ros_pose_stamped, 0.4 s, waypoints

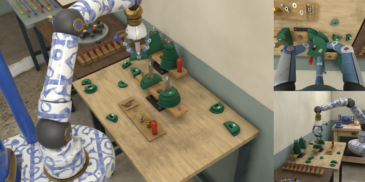R 419 402 214, 0 0 -100, 15 99 0, 42, tips 0 -30 146, 24 15 146, -25 15 145. Base. Camera 242 -750 1040, 10 74 -67, 97 -21 -10
pose: {position: {x: 0.4194, y: 0.4019, z: 0.2139}, orientation: {x: 0.074, y: 0.997, z: 0.001, w: 0.000}}
gripper: {position: 0.0423}
thumb: {thumb_x: 0.0000, thumb_y: -0.0302, thumb_z: 0.1463}
index: {index_x: 0.0243, index_y: 0.0148, index_z: 0.1459}
middle: {middle_x: -0.0247, middle_y: 0.0150, middle_z: 0.1455}
base: {forward: 0.0000, left: 0.0000, turn_left: 0.000}

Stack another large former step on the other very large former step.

pose: {position: {x: 0.4577, y: 0.3996, z: 0.2181}, orientation: {x: -0.160, y: 0.987, z: 0.000, w: -0.001}}
gripper: {position: 0.0279}
thumb: {thumb_x: 0.0000, thumb_y: -0.0094, thumb_z: 0.1383}
index: {index_x: 0.0033, index_y: -0.0022, index_z: 0.1349}
middle: {middle_x: -0.0032, middle_y: 0.0014, middle_z: 0.1346}
base: {forward: 0.0001, left: 0.0000, turn_left: 0.000}
